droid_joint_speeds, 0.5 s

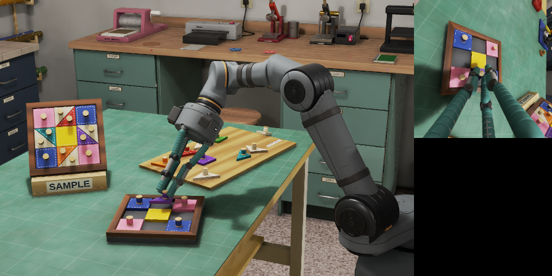R joints -57 78 26 77 15 98 -40, 582 183 65, 23 65 -72, 24 68 69, 16. Torso joints 537. Camera 7 1317 641, 36 -87 -34, -93 -38 -2

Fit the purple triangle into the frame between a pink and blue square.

[-0.05, 0.05, 0.04, 0.08, 0.06, -0.11, -0.04, 1.00, 0.000]
